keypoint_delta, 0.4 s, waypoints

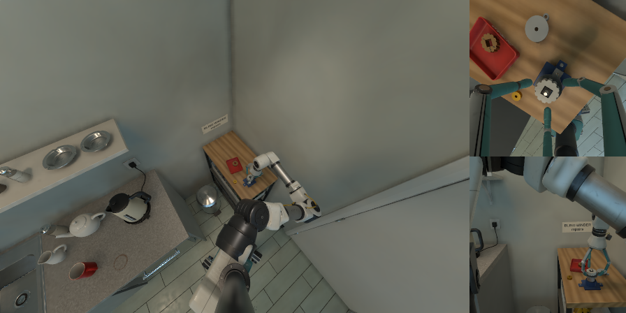R 118 1110 494, -13 99 9, 59 15 -79, 67, tips 0 -40 200, 34 19 199, -34 19 200. Base. Camera 1197, 0 85 52, 100 0 0

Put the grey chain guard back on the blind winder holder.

R499453504501498509506501502t500499500i500500500m500500500 B500500500
